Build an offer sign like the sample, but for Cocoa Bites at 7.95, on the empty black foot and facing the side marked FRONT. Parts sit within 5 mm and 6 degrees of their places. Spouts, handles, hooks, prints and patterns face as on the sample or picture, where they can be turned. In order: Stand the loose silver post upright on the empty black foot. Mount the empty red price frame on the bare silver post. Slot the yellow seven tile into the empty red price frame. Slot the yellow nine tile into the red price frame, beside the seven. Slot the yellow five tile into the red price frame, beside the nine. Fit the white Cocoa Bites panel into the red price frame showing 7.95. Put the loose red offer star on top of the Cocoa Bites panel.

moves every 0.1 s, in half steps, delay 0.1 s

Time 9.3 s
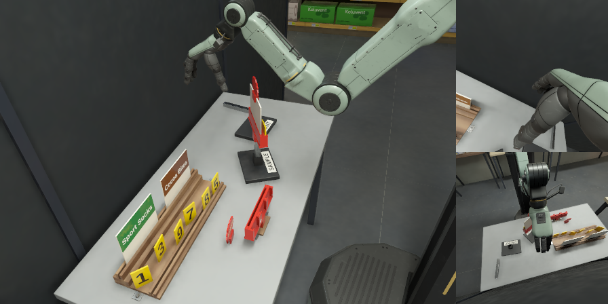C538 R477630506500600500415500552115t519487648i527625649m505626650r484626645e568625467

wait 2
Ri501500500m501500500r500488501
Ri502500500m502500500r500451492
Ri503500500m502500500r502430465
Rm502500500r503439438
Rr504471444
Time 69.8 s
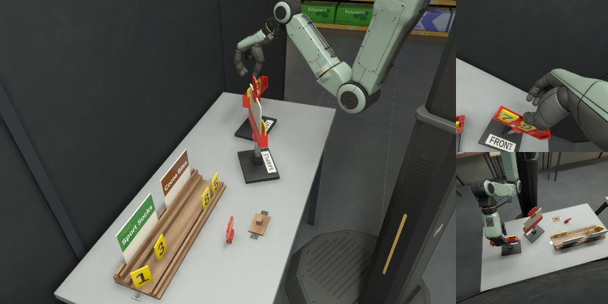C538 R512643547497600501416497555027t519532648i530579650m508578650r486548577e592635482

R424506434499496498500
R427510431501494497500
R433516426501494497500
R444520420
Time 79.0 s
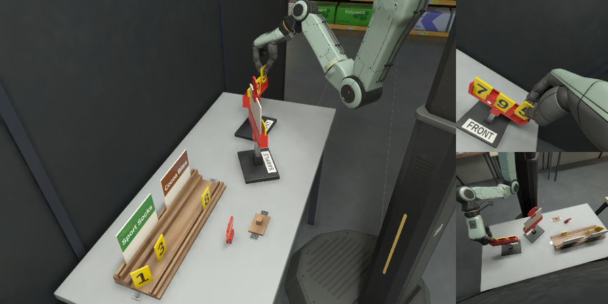C538 R528650568492600504412491546000t520544648i531562650m509562650r486551567e595634488

R499510498502500499500
R502512499
R502512499
R500510500
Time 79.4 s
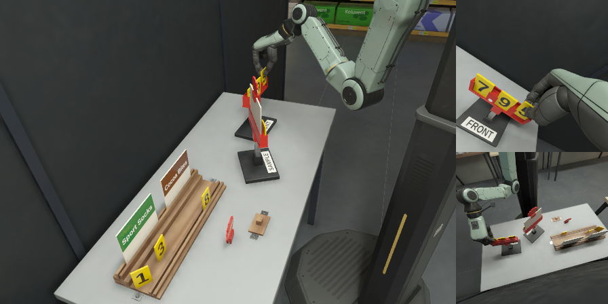C538 R528652568493600505412491546000t520544648i531562650m509562650r486551567e596635486

R500510500
R500512500
R500512500
R500510500
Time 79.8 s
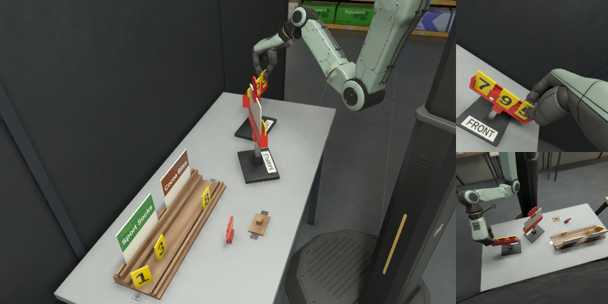C538 R528654568493600505412491546000t520544648i531562650m509562650r486551567e596635485

R500508500
hold
hold
Rt502518494i498492497m499491495
R500500500t501507498i499497499m499497498
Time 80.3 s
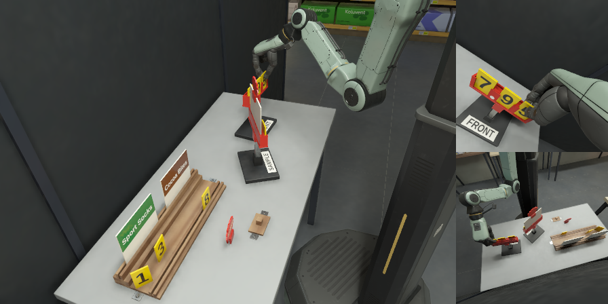C538 R528656568493600505412491546000t520544648i531562650m509562650r486551567e596635484

Rt500499500i500501500m500501500
R500498500
Ri500501500m500501500
R500496500t500500499i500501500
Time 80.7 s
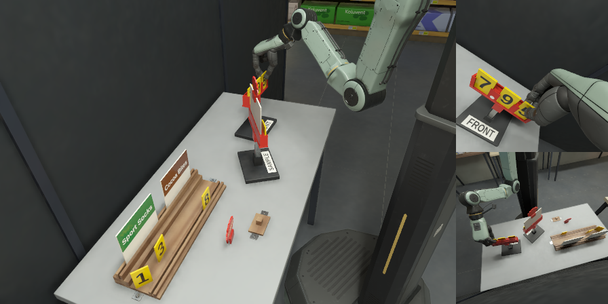C538 R529655568493600505412491546002t520542648i531563650m509564650r486551567e596635484

R500478500t500498500i500503500m500502500
R498456496t500493500i501511501m500508500r500499503
R487442482t500490500i500514500m500513499r500497507
R473440462499498498500t500490501m500513500r500498509
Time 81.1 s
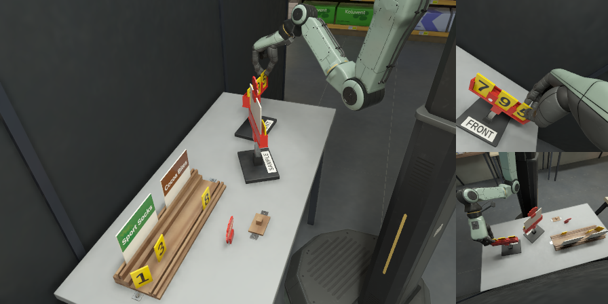C538 R528650567493600505412491546008t520540648i531567650m509566650r486551567e596635486

R457454438t500495500m500508500r500498508
R444470420498498501500t500499500r500500506
R440482411498498501500t500502500
R440486411
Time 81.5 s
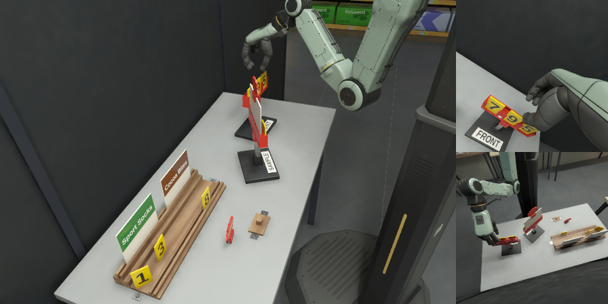C538 R519640555493600505411492545028t520531648i531579650m509579650r486548578e593635485

R440490411498498501500
R440492411t500501500
R438498412498498501500
R438500412498496501500
